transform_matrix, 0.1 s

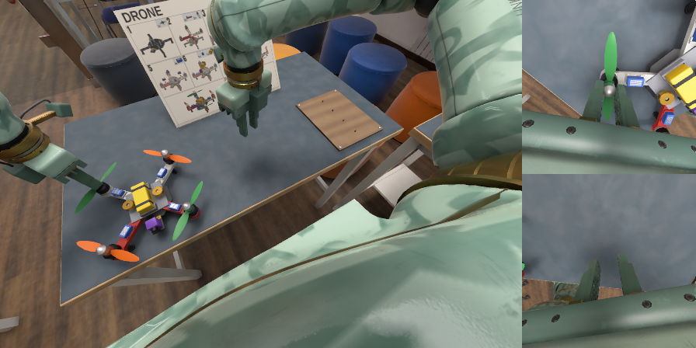R 439 -155 122, 0 0 -100, 36 -93 0, 26. L 495 223 83, 0 0 -100, -80 -60 0, 17. Base. Head -29 60. Camera 149 -32 435, 44 -24 -87, -48 -88 0
right matrix: 0.932 0.362 0.000 0.439 0.362 -0.932 0.001 -0.155 0.000 -0.002 -1.000 0.122; gripper: 0.026
left matrix: 0.603 -0.798 -0.003 0.495 -0.798 -0.603 0.001 0.223 -0.003 0.002 -1.000 0.083; gripper: 0.017
base: 0.000 0.000 0.000
head: -0.498 1.050

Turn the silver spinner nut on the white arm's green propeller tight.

right matrix: 0.932 0.362 -0.001 0.439 0.362 -0.932 0.001 -0.155 0.000 -0.002 -1.000 0.121
left matrix: 0.636 -0.772 0.001 0.495 -0.772 -0.636 -0.001 0.223 0.001 0.000 -1.000 0.083; gripper: 0.011
head: -0.496 1.049
